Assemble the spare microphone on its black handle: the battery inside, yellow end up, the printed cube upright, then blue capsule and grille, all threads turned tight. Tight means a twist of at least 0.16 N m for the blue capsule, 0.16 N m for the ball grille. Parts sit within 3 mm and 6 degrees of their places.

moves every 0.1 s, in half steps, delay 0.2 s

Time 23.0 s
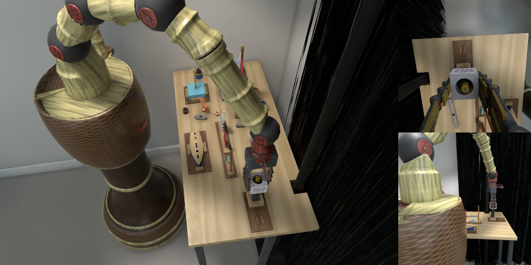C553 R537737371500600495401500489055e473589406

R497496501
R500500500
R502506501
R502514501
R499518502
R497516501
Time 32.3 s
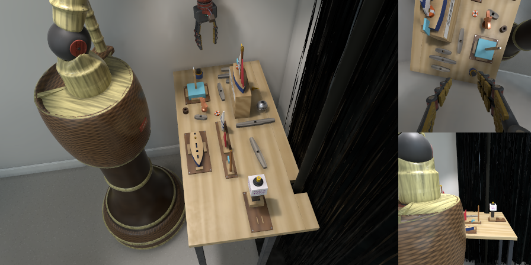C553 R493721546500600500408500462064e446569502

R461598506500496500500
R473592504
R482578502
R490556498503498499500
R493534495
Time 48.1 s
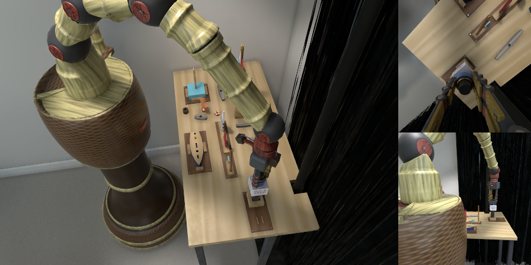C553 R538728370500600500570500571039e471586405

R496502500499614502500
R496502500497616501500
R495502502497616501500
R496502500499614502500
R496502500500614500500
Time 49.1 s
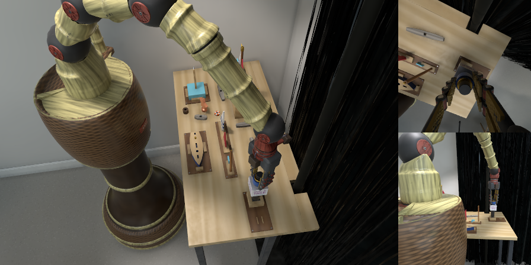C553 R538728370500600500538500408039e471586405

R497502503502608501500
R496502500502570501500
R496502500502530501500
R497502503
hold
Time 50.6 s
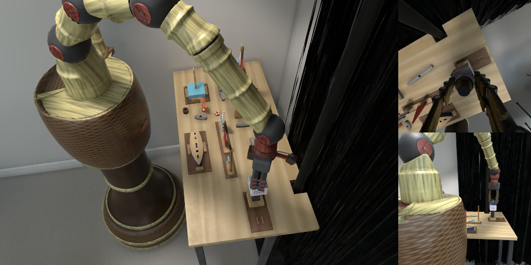C553 R538729370500600501470501405049e471586405

R497494501501392498500
R497494501501388498500
R497494501501386498500
R497496501501386498500
R497496501501388498500
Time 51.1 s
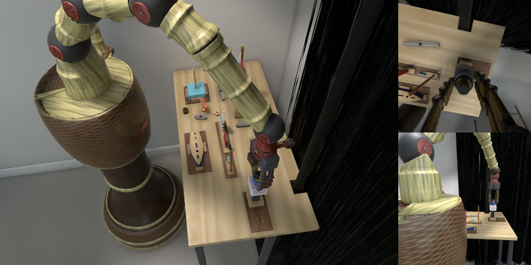C553 R538728370500600500553500415049e471586405

R497498501500388500500
R497498501500386500500
R497498501501386498500
R498496499501388498500
R498496499501388498500
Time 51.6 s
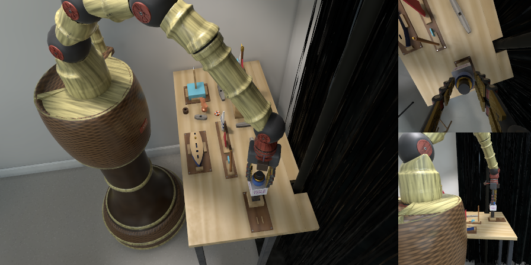C553 R538728370500600500600500499049e471586405

R497496501500388500500
R497498501500388500500
R497496501500386500500
R497496501501386498500
R497496501501388498500
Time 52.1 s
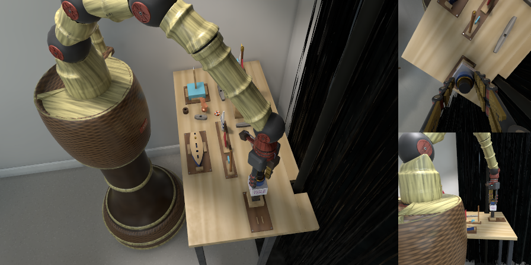C553 R538728370500600500556500583049e471586406

R497498501501388498500
R497498501500386500500
R498496499500386500500
R499496502501388498500
R499496502501388498500
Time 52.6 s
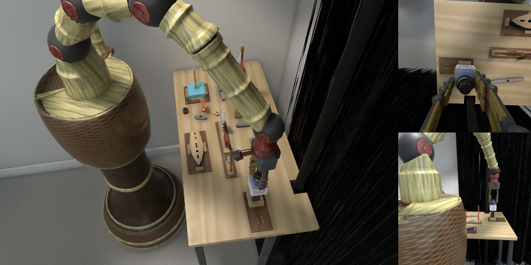C553 R538728370500600500461500592049e471586406

R497496501501388498500
R497496501501386498500
R498496499501386498500
R498498499500388500500
R497496501500388500500
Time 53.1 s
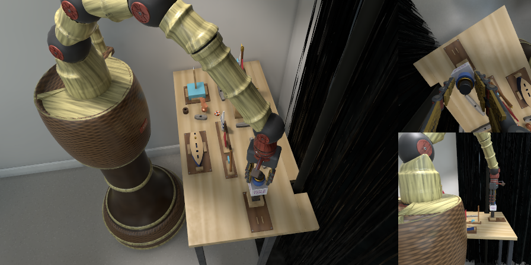C553 R538728370500600500404500528049e470586405

R497496501501388498500
R497496501501386498500
R497496501501394498500
R499496502501430498500
hold
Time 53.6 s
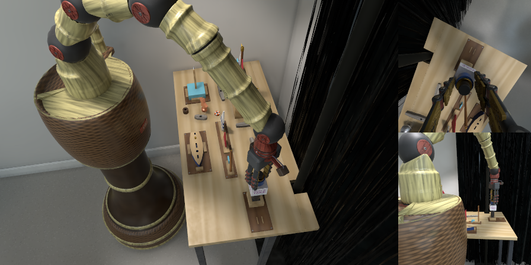C553 R538728370500600500430500429049e470586405

hold
hold
R497498501500500500460
R497498501500500500460
R497496501500500500460
hold
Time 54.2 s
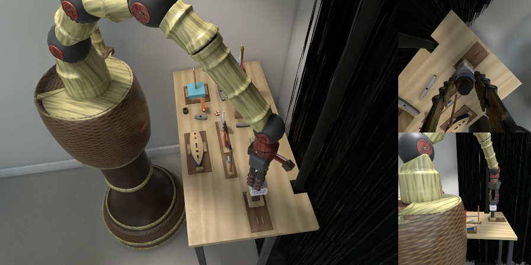C553 R538728370500600501439500420048e470586405

R497496501500500500460
R497496501500500500490
R497496501500500500490
R497496501500500500490
R497496501498524499500
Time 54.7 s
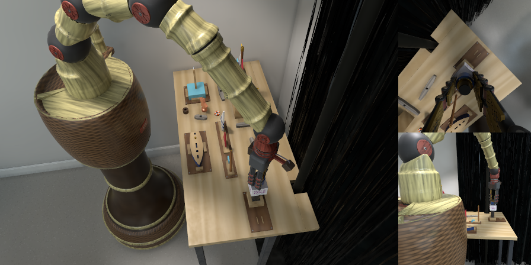C553 R538728370500600501439500420040e470586405

R497498501498566499500
R498498499499600502500
R498498499499612502500
R497500501499614502500
R497500501499612502500
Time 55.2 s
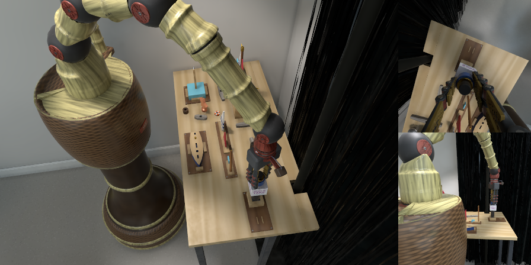C553 R538728370500600500405500468039e470586405

R497500501499612502500
R497500501499614502500
R497500501499614502500
R497500501499614502500
R497500501499614502500
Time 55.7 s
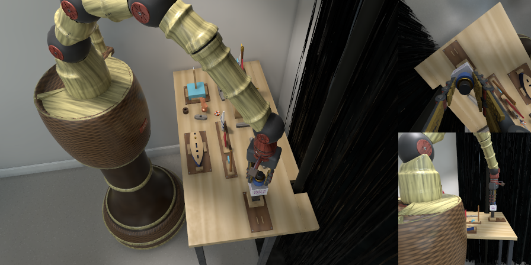C553 R538728370500600500421501562039e470586406

R497500501500614500500
R497500501500612500500
R496500500502612501500
R497500501502614501500
R497500503502614501500
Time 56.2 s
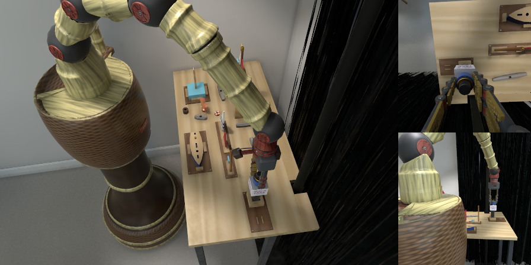C553 R538728370500600499508501600039e470586406

R497500503500614500500
R497500503500614500500
R497500501500614500500
R497500501502612501500
R497500501500612500500
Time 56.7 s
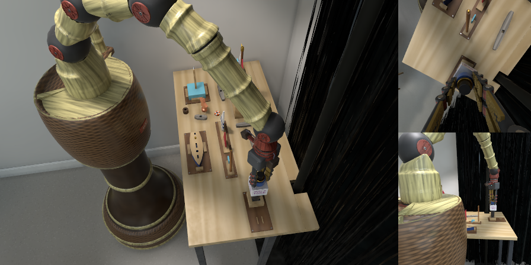C553 R538728370499600499588501547039e471586406

R497500501500614500500
R499500502500614500500
R497500501500614500500
R497500501498614499500
R497500501498614499500
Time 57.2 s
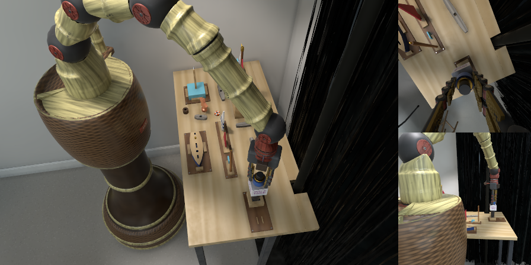C553 R538728370499600500588501452039e471587405

R497500501498614499500
R497500501498614499500
R497500501498612499500
R497500501498612499500
R498500499498590499500
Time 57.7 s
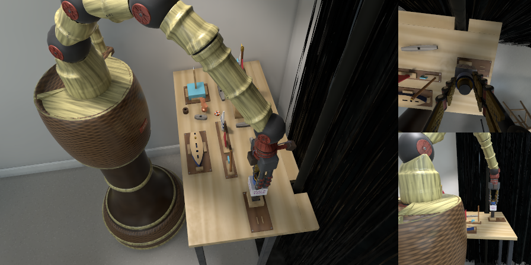C553 R538729370499600501507501400039e471586405

R498500499498548499500
hold
hold
hold
R497500501500500500510
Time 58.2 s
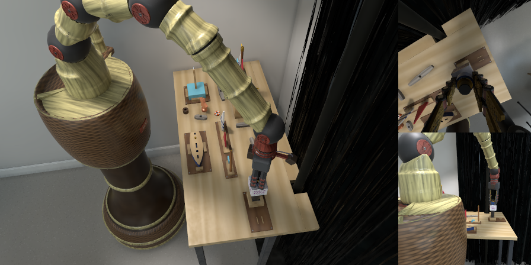C553 R538729370500600501467501406039e471586405

R497500501500500500509
hold
hold
hold
hold
R497494501498476499500
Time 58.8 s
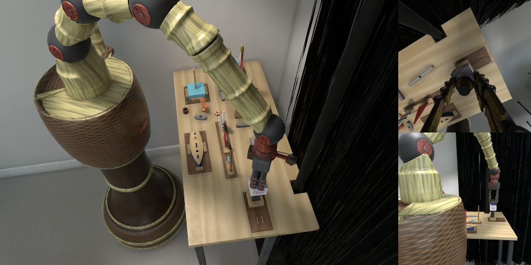C553 R538729370500600501467501406048e471587405

R497494501498434499500
R497494501501400498500
R497496501501388498500
R498496499501386498500
R497498501500386500500
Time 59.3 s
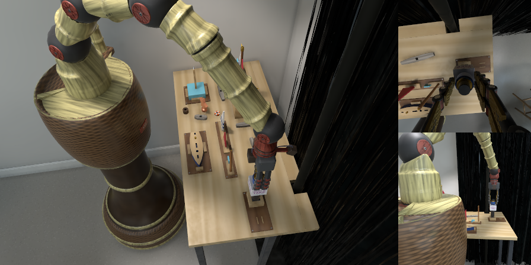C553 R538729370500600500525500403048e470586405

R497496501500388500500
R497498501500388500500
R498496499501386498500
R497496501503386499500
R497496501501388498500
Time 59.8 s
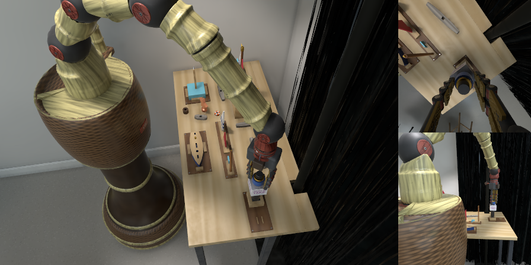C553 R538729370500600500595500468048e470586406

R497498501500388500500
R497498501500386500500
R498496499500386500500
R498496499501388498500
R497496501501388498500
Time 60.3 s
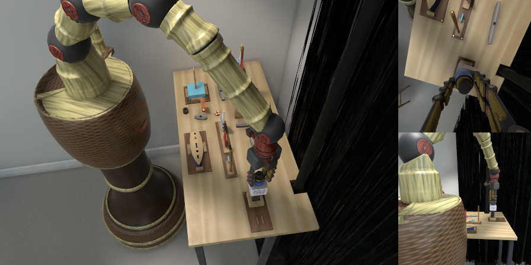C553 R538729370500600500584500554048e470586406

R497496501501388498500
R497496501500386500500
R497498501500386500500
R499498502501386498500
R497498501501388498500
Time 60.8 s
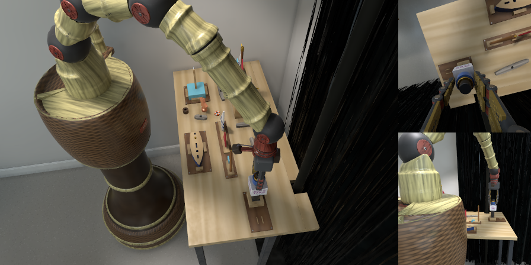C553 R538729370500600500491500600048e470586406

R497496501501388498500
R497496501500388500500
R497496501500386500500
R497496501501386498500
R497496501501388498500
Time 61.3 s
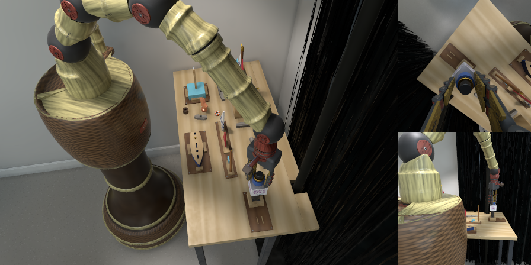C553 R538729370500600500412500547048e470586406

R498496499501388498500
R497496501501386498500
R497498501501386498500
R497498501501388498500
R497496501500412500500
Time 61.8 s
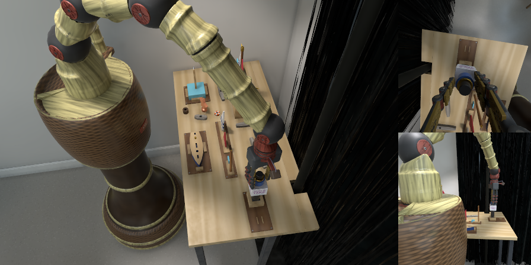C553 R538729370500600500413500452048e470586405

R497496501500452500500
hold
hold
hold
R497496501500502500460
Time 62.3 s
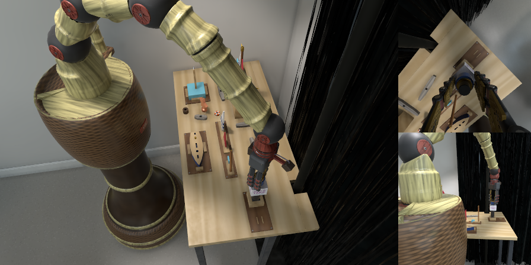C553 R538729370500600500439500421048e470587405

R497496501500500500460
R499496502500500500460
hold
R497496501500500500460
R497496501500500500460
hold
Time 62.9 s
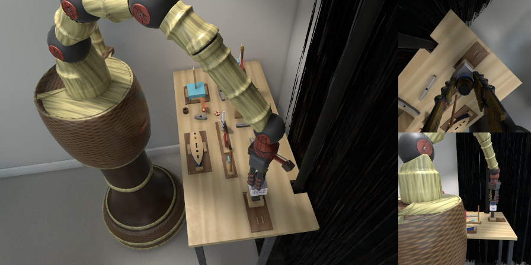C553 R538729370500600500439500421040e470587405

hold
hold
hold
R498498499498524499500
R498498499498566499500
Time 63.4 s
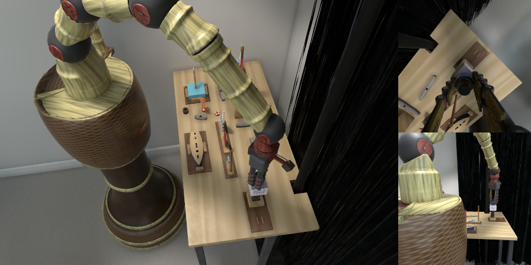C553 R538729370499600500439500421039e470587405

R498498499498600499500
R497500501498612499500
R497500501499612502500
R497500501499612502500
R497500501499612502500
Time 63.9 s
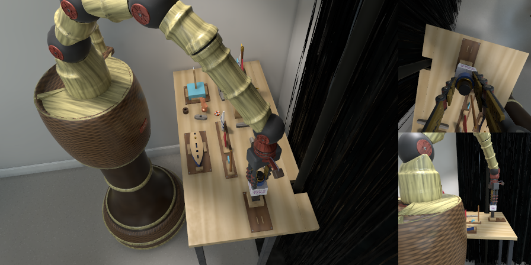C553 R538729370500600500402501478039e470587405

R497500501499614502500
R497500501499614502500
R497500501499614502500
R497500501499612502500
R497500501499612502500
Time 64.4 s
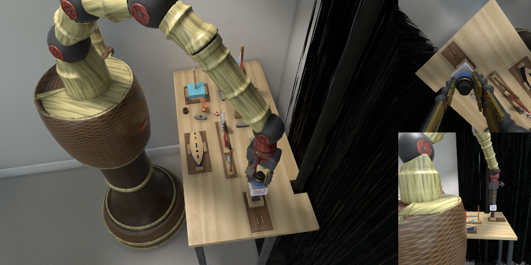C553 R538729370500600500428500570039e470587405

R497500501499614502500
R497500501500614500500
R496500500500612500500
R496500500500612500500
R497500501500614500500
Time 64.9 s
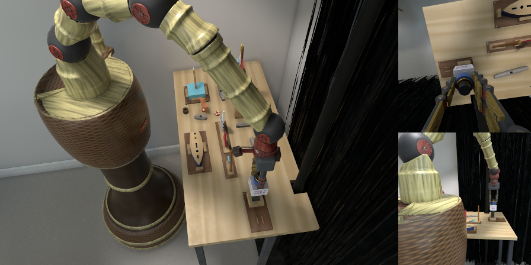C553 R538729370500600499519501598039e470587406

R497500503500614500500
R497500503500614500500
R497500501500614500500
R497500501500614500500
R497500501500612500500
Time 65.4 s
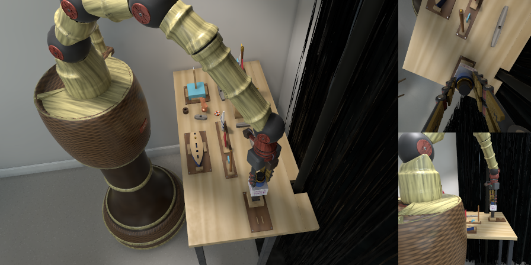C553 R538729370500600499593501538039e470587406

R497500501500612500500
R497500501500614500500
R497500501500614500500
R497500501500614500500
R497500501500612500500
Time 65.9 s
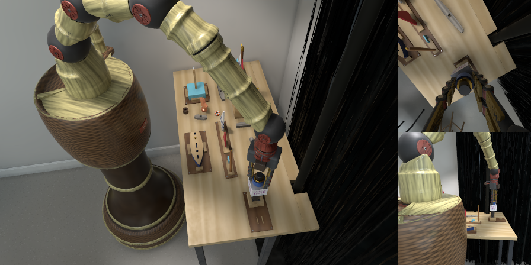C553 R538729370499600500582501443039e471587405

R497500501498612499500
R497500501498614499500
R497500501498614499500
R497500501498590499500
R497500501500546500500
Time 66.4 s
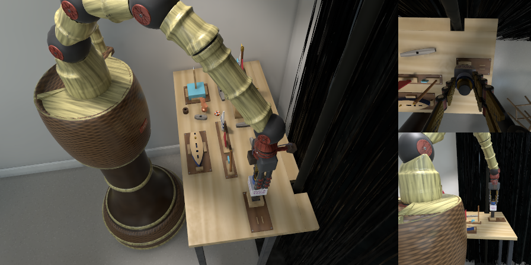C553 R538729370499600500497500400039e471587405

R497500501500514500500
hold
hold
R497500501498498499510
R497500501498498499509
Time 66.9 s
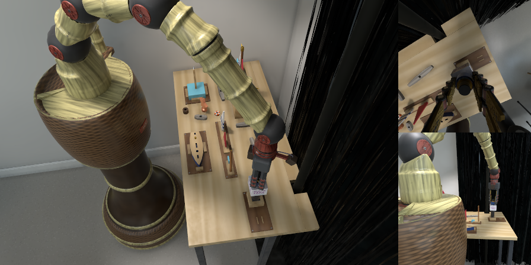C553 R538729370499600501467500406039e471587405

hold
hold
hold
hold
R497496501501492498500
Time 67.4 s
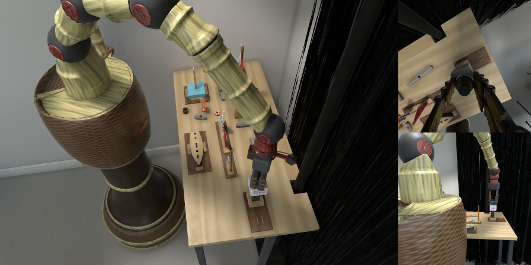C553 R538730370499600500467500406048e471587405

R497496501501458498500
R497496501500420500500
R497496501500398500500
R497496501500394500500
R497496501501394498500
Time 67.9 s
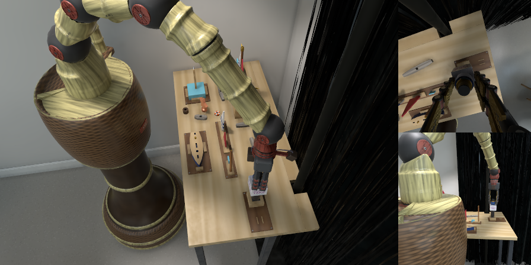C553 R538729370500600500503500400048e471587406

R497496501501394498500
R497496501503394499500
R498496499500392500500
R498496499500392500500
R497498501500392500500
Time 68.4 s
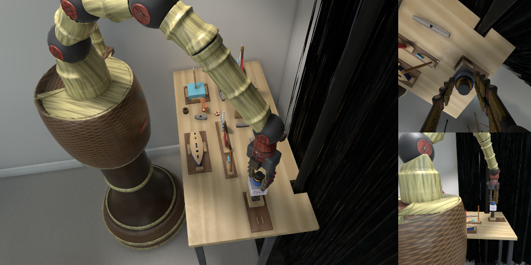C553 R538729370500600500582500443048e470587405

R497496501501394498500
R497496501501394498500
R497496501501394498500
R497496501500400500500
R500496500500434500500
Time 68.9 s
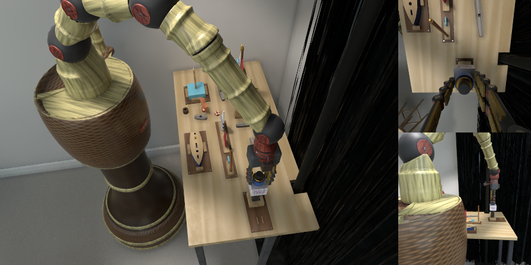C553 R538729370500600500594500533048e470587406

hold
R497498501
hold
hold
hold
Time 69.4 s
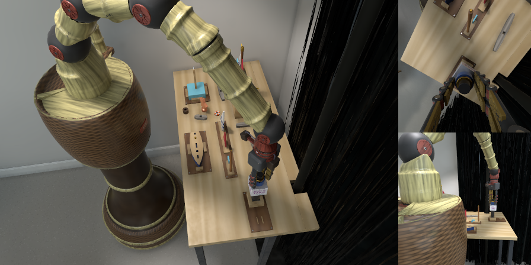C553 R538729370500600500575500566048e470587406

R497496501500500500460
R497496501500500500460
R499496502500500500460
hold
R498496499500500500460
R498496499500500500490
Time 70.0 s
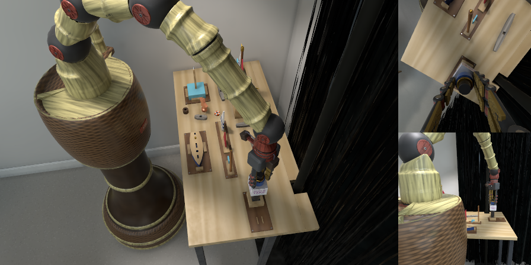C553 R538729370500600500575500566041e470587406

R497496501500500500490
R497496501501500498490
R497498501501506498500
R499498502500532500500
R499498502500560500500
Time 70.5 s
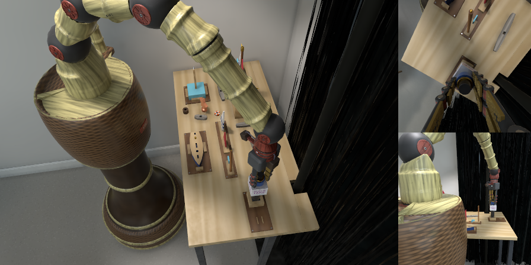C553 R538729370500600500575500566039e470587406

R499500502500576500500
R497500501500578500500
R497500501500580500500
R497500501498580499500
R497500501498576499500
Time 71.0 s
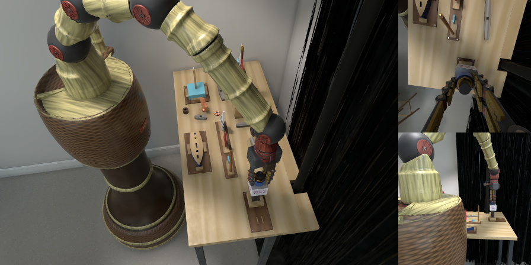C553 R538729370499600500599501517039e471587405

R497500501500570500500
R497500501501558498500
R497500501501542498500
R500500500499524497500
R501500498499512497500
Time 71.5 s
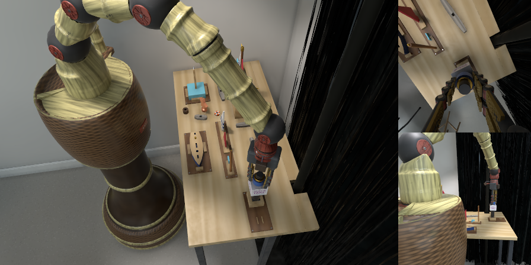C553 R537729370499600500593501463040e471587405

hold
hold
R499500497499504497530
hold
hold
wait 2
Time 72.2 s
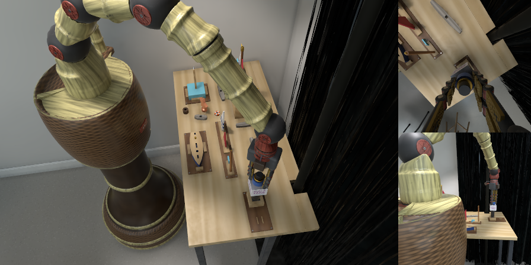C553 R538729370498600500589501454039e471588406

hold
hold
hold
R497496503
hold
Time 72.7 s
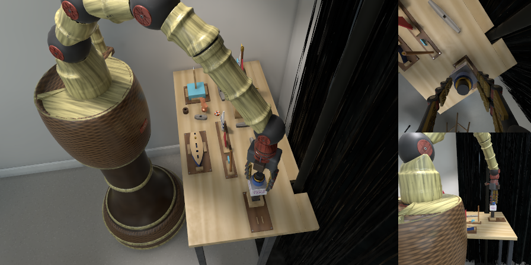C553 R538730370500600500588500453069e471587405

R499490502
R498478499
R500458504500496500500
R499438513500490500500
R504430534500480500500
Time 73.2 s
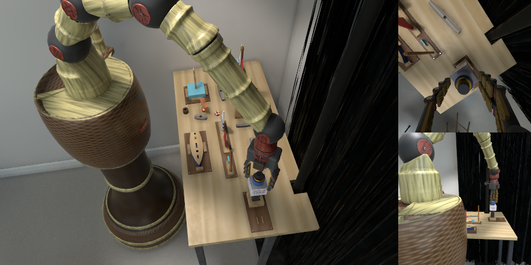C553 R538727370500600500588500453069e469585406

R508438557500466500500
R515456583502450501500
R520476602502438501500
R521490616502432501500
R520496619500432500500
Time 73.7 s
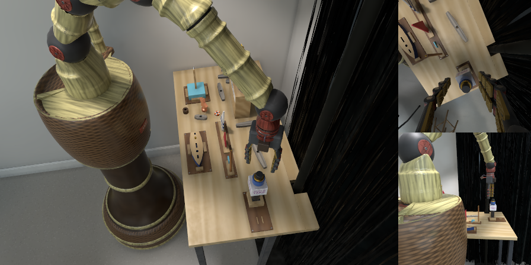C553 R540714383500600500598500480069e467575416

R522494618500432500500
R520494618502430501500
R520496618503430499500
R521496616503430499500
R521496616503430499500
